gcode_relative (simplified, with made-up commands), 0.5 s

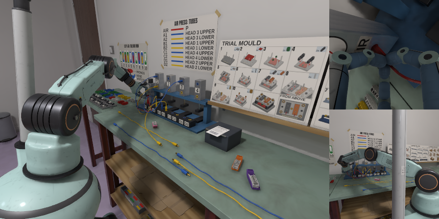R 621 499 76, 69 -1 -72, -72 1 -69, 1, tips 0 -5 130, 8 6 133, -8 5 133. Base. Camera -111 -610 438, 60 73 -34, 77 -64 -2

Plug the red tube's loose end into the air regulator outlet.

G91 G1 X-11.3 Y1.0 Z1.1 A0.0 B0.0 C0.0 S20.0
M100 (thumb) 0.0 -17.4 6.7
M100 (index) 21.7 12.2 10.4
M100 (middle) -20.6 11.4 10.8
M100 (base) 0.3 0.0 0.0
